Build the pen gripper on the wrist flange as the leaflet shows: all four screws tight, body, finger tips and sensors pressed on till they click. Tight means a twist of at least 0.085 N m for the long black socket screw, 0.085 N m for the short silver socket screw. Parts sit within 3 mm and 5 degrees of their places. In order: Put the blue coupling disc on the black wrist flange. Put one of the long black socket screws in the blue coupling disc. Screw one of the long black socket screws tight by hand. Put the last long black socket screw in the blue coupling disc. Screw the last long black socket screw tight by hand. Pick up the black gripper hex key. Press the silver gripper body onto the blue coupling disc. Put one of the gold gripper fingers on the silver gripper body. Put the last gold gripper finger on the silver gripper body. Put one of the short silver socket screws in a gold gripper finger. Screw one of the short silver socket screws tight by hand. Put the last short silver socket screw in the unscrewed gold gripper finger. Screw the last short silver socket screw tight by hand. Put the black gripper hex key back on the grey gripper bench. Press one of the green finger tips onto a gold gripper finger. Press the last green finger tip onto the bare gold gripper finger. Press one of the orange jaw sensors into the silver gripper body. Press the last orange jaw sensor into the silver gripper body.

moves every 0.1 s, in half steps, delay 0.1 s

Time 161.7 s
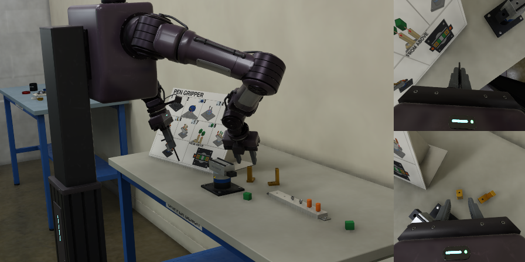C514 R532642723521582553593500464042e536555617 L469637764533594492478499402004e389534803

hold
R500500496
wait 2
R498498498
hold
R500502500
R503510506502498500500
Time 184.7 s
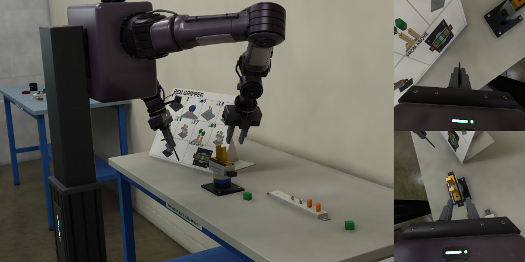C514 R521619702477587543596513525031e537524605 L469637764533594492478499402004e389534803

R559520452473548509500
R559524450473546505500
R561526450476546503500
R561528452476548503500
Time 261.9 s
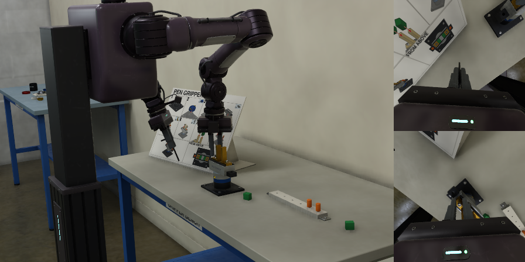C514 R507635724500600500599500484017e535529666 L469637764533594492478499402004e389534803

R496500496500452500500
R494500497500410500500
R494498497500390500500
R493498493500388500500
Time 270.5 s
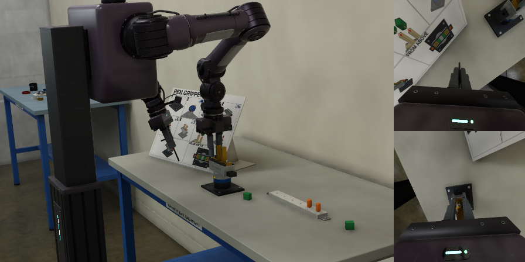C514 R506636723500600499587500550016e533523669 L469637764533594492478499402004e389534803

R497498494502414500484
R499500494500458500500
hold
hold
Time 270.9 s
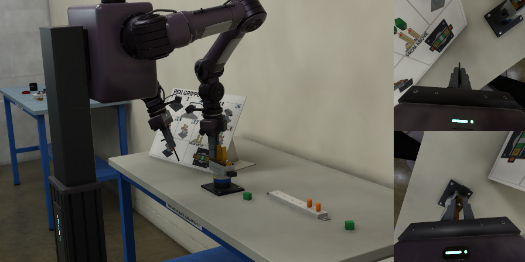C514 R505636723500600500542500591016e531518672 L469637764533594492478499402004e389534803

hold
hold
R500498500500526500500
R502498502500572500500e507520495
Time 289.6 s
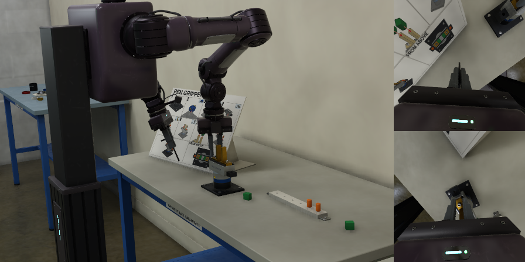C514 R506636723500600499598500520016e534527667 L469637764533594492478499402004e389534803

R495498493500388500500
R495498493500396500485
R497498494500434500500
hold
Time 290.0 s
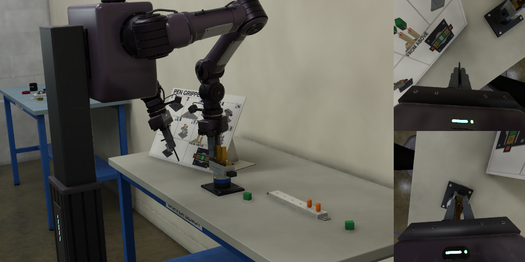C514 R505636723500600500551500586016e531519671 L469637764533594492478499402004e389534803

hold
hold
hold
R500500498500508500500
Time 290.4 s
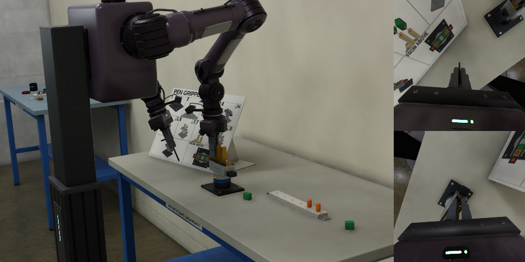C514 R505636722500600500542500591009e531518672 L469637764533594492478499402004e389534803

R502500500500548500500
R502500500500590500500
R504500500500608500500
R504500500500612500500
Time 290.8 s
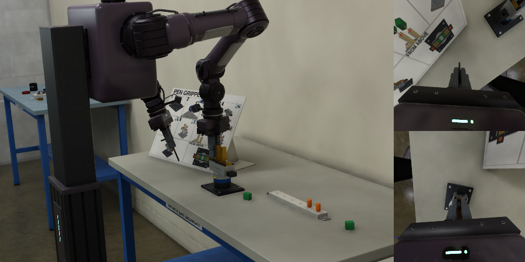C514 R506636723500600499578500562009e532522670 L469637764533594492478499402004e389534803

R504500498500612498500
R504500498500604498515e507530489
R502500498502564500507
R500500498502522500500
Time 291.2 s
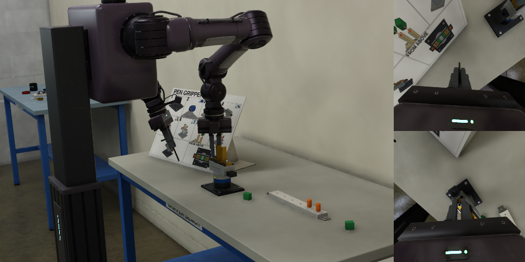C514 R507636723500600499599500488009e535530666 L469637764533594492478499402004e389534803

hold
hold
R500498498
hold
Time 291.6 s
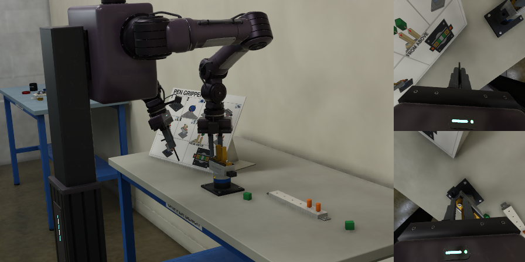C514 R507636723500600500599500484016e535530665 L469637764533594492478499402004e388535803

hold
R498498496500492500500
R496498498500452500500
R494498497500410500500
R492500495500392500500
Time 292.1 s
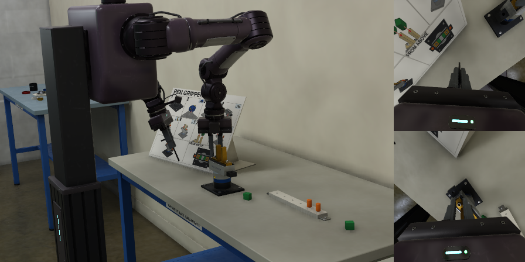C514 R507636723500600500600500500016e535529666 L469637764533594492478499402004e388535803

R492500495500388500500e486462523
R494498495502388500500e484458522
R497498494502396500484
R499498494500436500500
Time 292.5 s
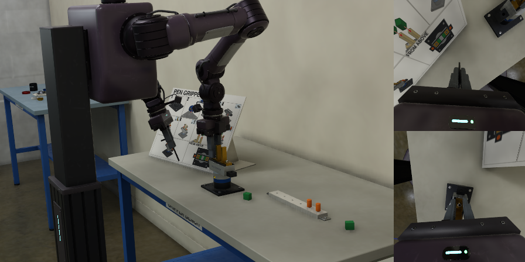C514 R505636723500600500566500575016e532521670 L469637764533594492478499402004e389534803

R498498496500478500500
hold
hold
hold
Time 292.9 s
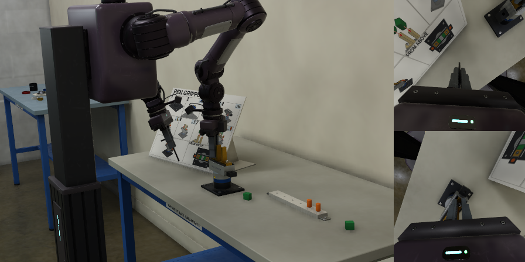C514 R505636723500600500542500591009e531518672 L469637764533594492478499402004e389534803

hold
hold
R502500500500548500500
R504500500500596500500
R504500500500612500500
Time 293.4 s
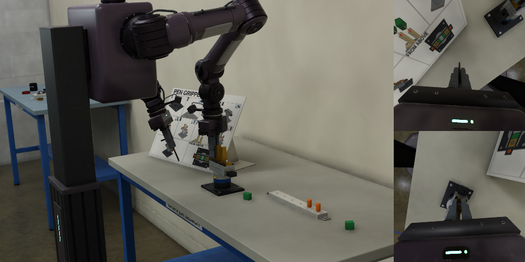C514 R505636723500600500564500577009e531519671 L469637764533594492478499402004e389534803

R504500500500612500500
R506500499500612500500
R506500499500604500515
R504500496500564498507
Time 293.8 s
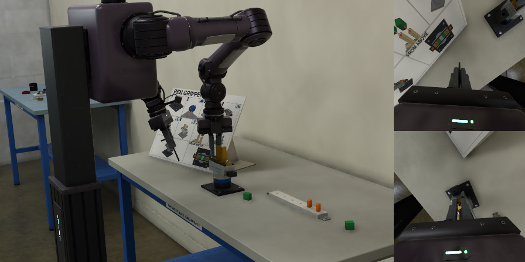C514 R506636723499600500600501503009e534528667 L469637764533594492478499402004e389534803

R500500498500522498500
R500500498
R498498498500490500500
R496498498502450500500
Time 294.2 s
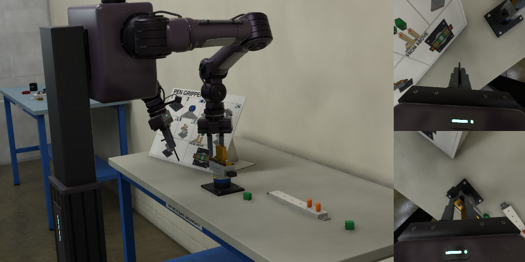C514 R507636723500600499599500485020e535531666 L469637764533594492478499402004e389534803

R492498497502410500500e492468515
R492498495500392500500e488460523
R494498495500388500500
R495498493500388500500
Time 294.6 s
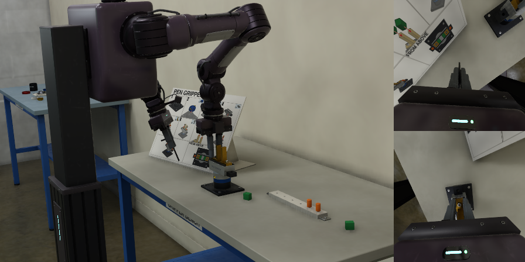C514 R506636723500600500592500540016e533525668 L469637764533594492478499402004e389534803

R495498493500396500484
R497498494500436500500
R498500496500478500500
hold
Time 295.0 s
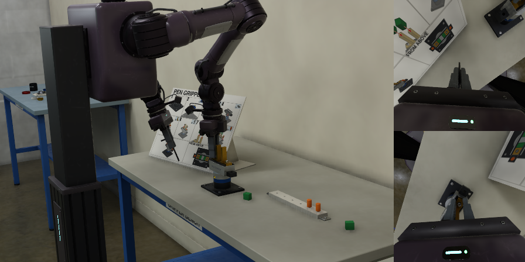C514 R505636722500600500543500590016e531519672 L469637764533594492478499402004e389534803

R500498498
hold
R500498498500508500500
R502498500500548500500
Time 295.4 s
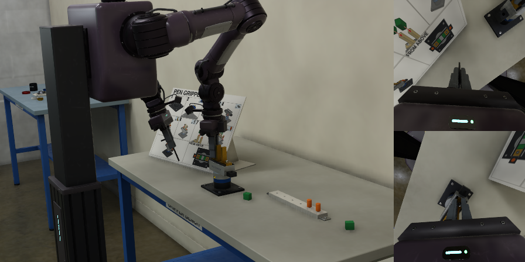C514 R505636723500600500543500590009e531519672 L469637764533594492478499402004e389534803

R502498500500590500500
R504498500502608500500
R504498500500612500500
R506498499500612500500
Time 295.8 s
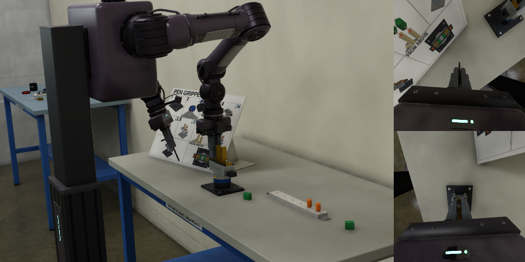C514 R506636723500600500590500544009e533524669 L469637764533594492478499402004e389534803

R506498499500604498514e507528489
R504498498500566498507
hold
hold
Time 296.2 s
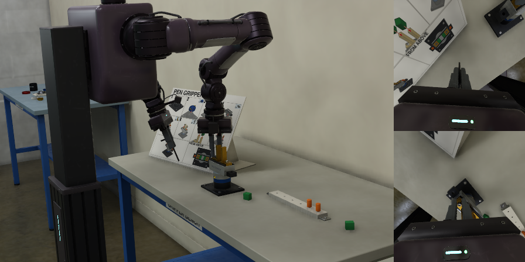C514 R507636723500600500599500484019e535530666 L469637764533594492478499402004e388535803

R498500496500492500500
R494500495500452500500
R492500497500408500500
R492498497500390500500
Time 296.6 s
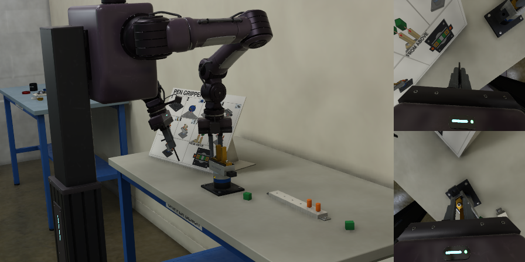C514 R507636723500600500600500510016e535529666 L469637764533594492478499402004e388535803

R494498495500388500500
R495498493500388500500e486462521
R495498493500396502484
R496498496502436502500
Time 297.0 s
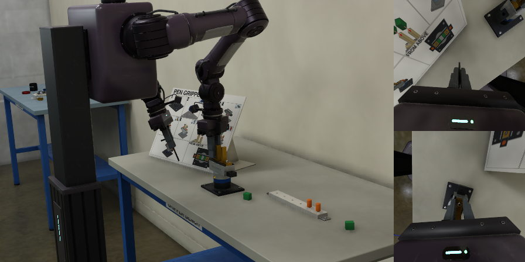C514 R505636723500600500558500581016e532521670 L469637764533594492478499402004e389534803

R498500496502478500500
hold
hold
hold
R500498498500508500500
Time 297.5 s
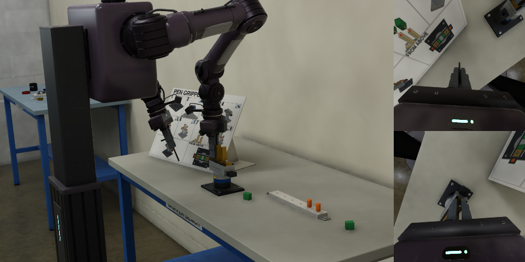C514 R505636723500600500542500591009e531519671 L469637764533594492478499402004e389534803

R502498500500548500500
R502498500500592500500
R504498500500610500500
R504498500500612500500e509530487
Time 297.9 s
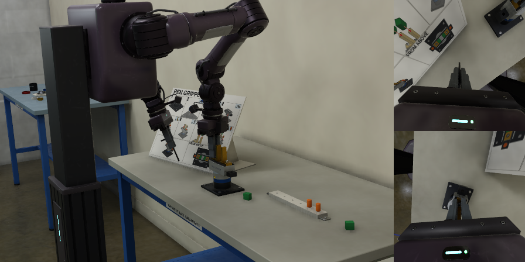C514 R505636723500600500572500570009e533522669 L469637764533594492478499402004e389534803

R506498499500612500500
R506498499500604500515
R504498498500564498507
hold
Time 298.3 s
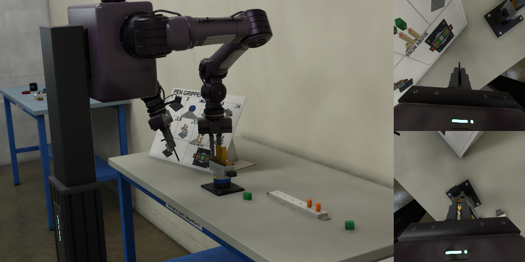C514 R506636723499600500600501503009e535530666 L469637764533594492478499402004e389534803

R500498498500502500500
hold
hold
R496500496500492500500
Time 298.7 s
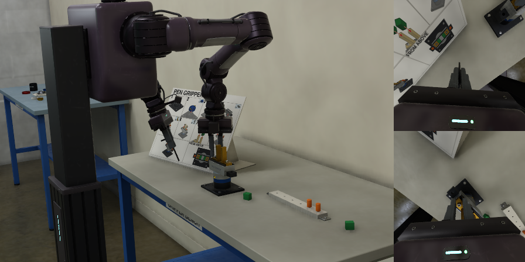C514 R507636724500600500599500484016e535530665 L469637764533594492478499402004e389534803

R494500495500452500500
R494498497500410500500
R494498497502392500500
R494498495502388500500
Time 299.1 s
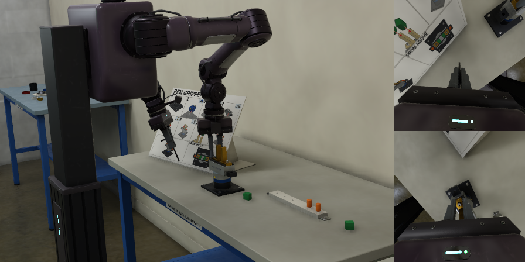C514 R506636723500600499598500520016e534528667 L469637764533594492478499402004e389534803

R495498493500386500500
R495500493500396500484e481462524
R496500496500436500500
hold
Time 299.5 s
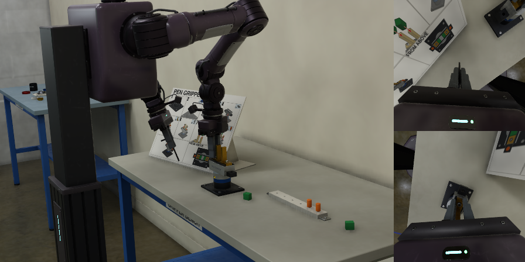C514 R505637723500600500551500586016e531519671 L469637764533594492478499402004e389534803

hold
hold
R500498498502500500500
R500498498502508500500
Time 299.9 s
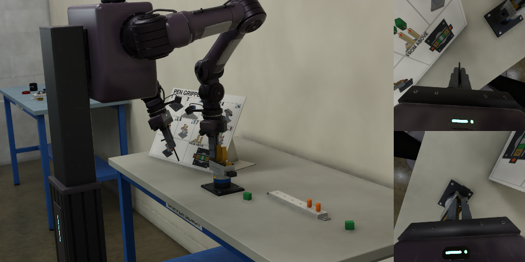C514 R505636723500600499542500591009e531518672 L469637764533594492478499402004e389534803

R502498500500548500500
R504498500500590500500
R504498500500608500500
R504498500500612498500
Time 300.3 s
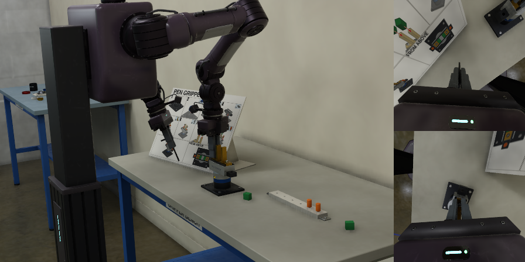C514 R505636723500600500572500570009e532522670 L469637764533594492478499402004e389534803

R506498499500612498500
R506498499500604500500
R504498496500564500500
R500498498500522500500
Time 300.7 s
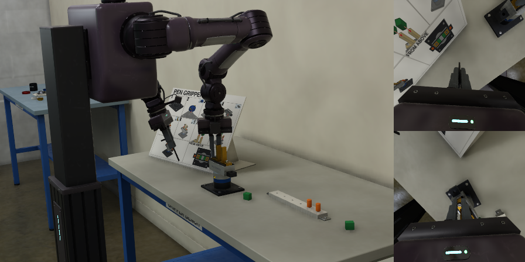C514 R507636723500600500600500494009e535530666 L469637764533594492478499402004e389534803

R500498498
hold
R500498498500500498514
R500498498500500498507
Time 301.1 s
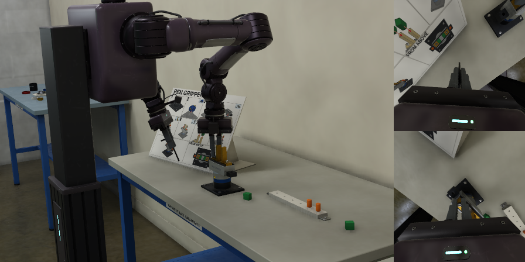C514 R507636723499600500599500484009e535531665 L469637764533594492478499402004e389534803

hold
hold
R498500496502492500500
R494500495502452500500
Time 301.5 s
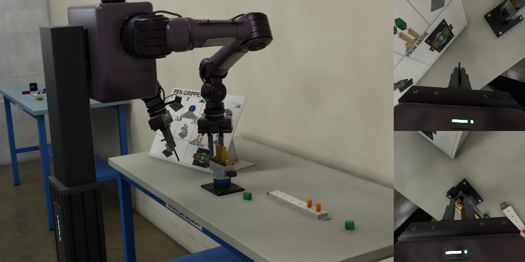C514 R507636724500600499599500484016e535531666 L469637764533594492478499402004e389534803

R492498495500408500500
R492498497500390500500e488460523
R492498497500388500500
R495498493500388500500
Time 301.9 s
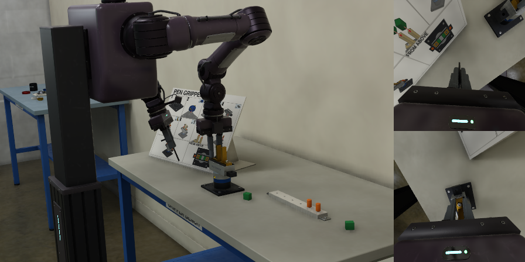C514 R506637723500600500591500540016e534526668 L469637764533594492478499402004e389534803

R497498492500396500484
R499498494500436500500
R498500496500478500500
R498500498
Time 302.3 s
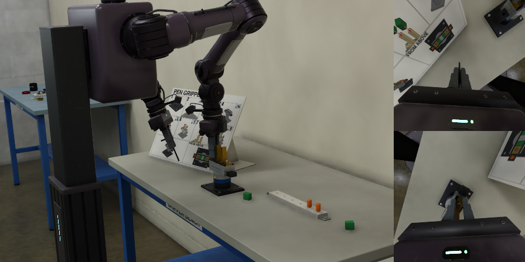C514 R505636722501600500543500590016e531519671 L469637764533594492478499402004e389534803

hold
hold
R498498498500508500500
R500498500500548500500
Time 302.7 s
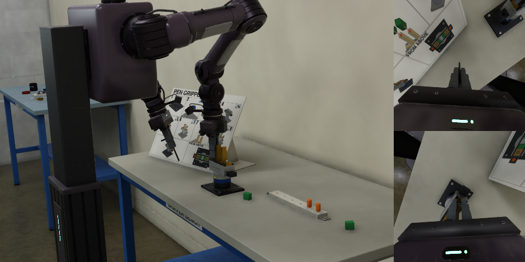C514 R505637722500600500542500591009e531519672 L469637764533594492478499402004e389534803

R502498502500592500500
R504498502502610500500
R504498500502612500500
R504498500502612500500
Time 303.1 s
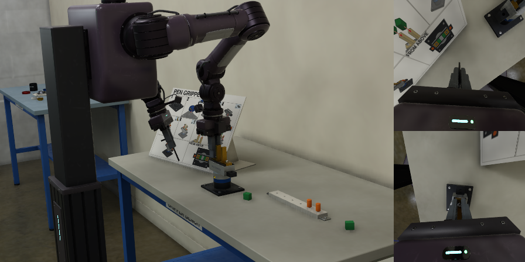C514 R506637723500600499585500553009e533525669 L469637764533594492478499402004e389534803

R504498498500604500514e507528491
R502498498500564500507
hold
R500498498
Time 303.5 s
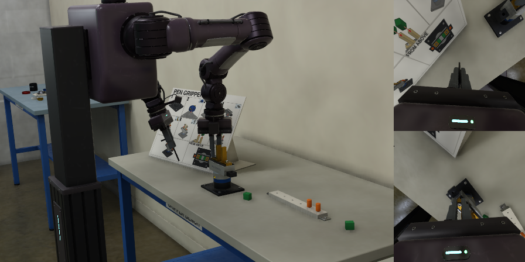C514 R507637723500600500599500485009e535531665 L469637764533594492478499402004e389534803

R500498498500500500500
hold
R498500498500492500500
R496500498500452500500
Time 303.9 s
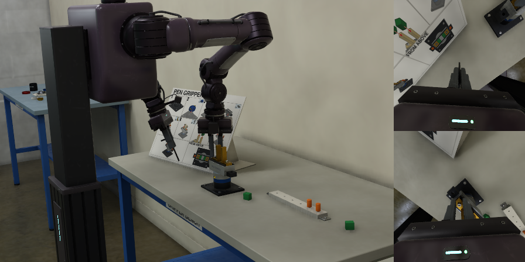C514 R507636723500600500599500484016e535531665 L469637764533594492478499402004e389534803

R494498497500410500500
R492498495500390500500
R492498495502388500500
R495498493502388500500
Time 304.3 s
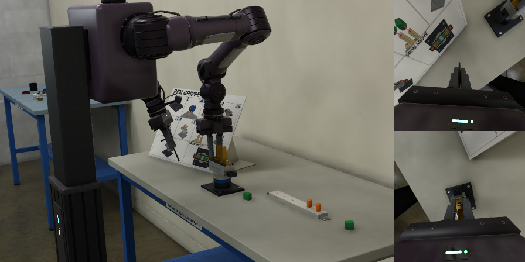C514 R506637723500600499591500540016e533526668 L469637764533594492478499402004e389534803

R497498492500396500484
R499498494500436500500
R498500498500478500500
hold
